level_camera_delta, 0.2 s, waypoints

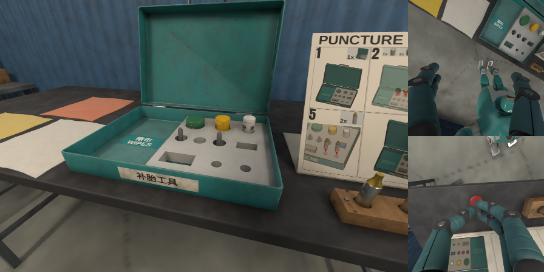R 467 181 101, -6 100 3, -97 -7 24, 1, tips 0 -9 145, 12 10 147, -12 9 147. L -301 -237 221, 0 100 0, 98 0 20, 126, tips 0 75 145, 12 -74 147, -12 -74 147. Base. Head -11 29. Camera 247, 0 48 88, 100 0 0

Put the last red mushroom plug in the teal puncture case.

R500465500500500500499t500504498i500498499m500497499 L500500500 B500500500 E500500
